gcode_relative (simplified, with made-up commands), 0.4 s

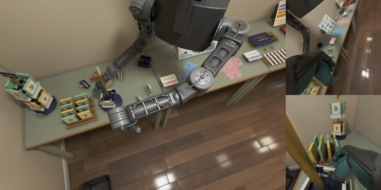R 364 -452 126, 54 27 -80, 38 -92 -6, 19, tips 15 29 124, 24 64 125, 7 63 125, -10 40 66. L 587 -30 494, 27 3 -96, 96 9 28, 23, tips 15 -28 125, 24 -66 126, 6 -66 125, -10 -40 66. Base. Camera 792 148 1311, -42 -22 -88, -44 90 -1

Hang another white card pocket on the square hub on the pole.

T1 G91 G1 X-22.0 Y-27.7 Z85.2 A0.0 B0.0 C0.0 S19.3
T2 G91 G1 X0.0 Y0.0 Z0.0 A0.0 B0.0 C0.0 S22.9
